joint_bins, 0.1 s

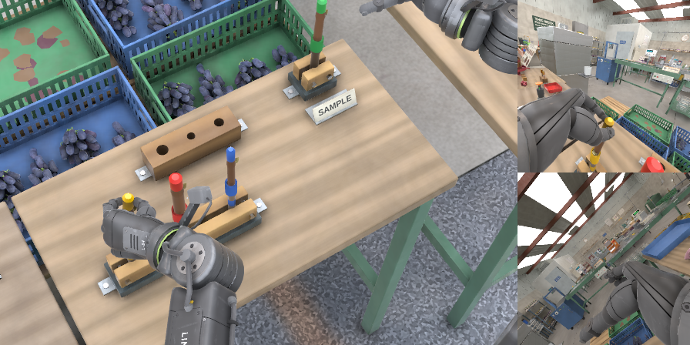R joints 41 65 -39 141 3 -62 157, 520 -187 451, 73 68 -5, 68 -73 1, 81, tips 13 -10 103, 18 89 104, 3 90 105, -11 90 102, -24 88 86. L joints 48 47 -62 109 5 -61 129, 619 171 227, 59 -51 -63, -71 -70 -9, 4, tips 13 -28 104, 13 -51 105, 5 -38 53, -9 -36 48, -17 -33 44. Torso joints 800. Camera 149 473 1238, 31 -39 -87, -76 -65 2

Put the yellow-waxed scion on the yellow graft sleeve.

128 128 128 128 129 128 128 255 128 128 128 128 128 128 128 128 128 128 128 128 128 128 128 130 130 127 127 132 131 130 0 128 128 128 128 128 128 128 128 128 128 128 128 128 128 128 128
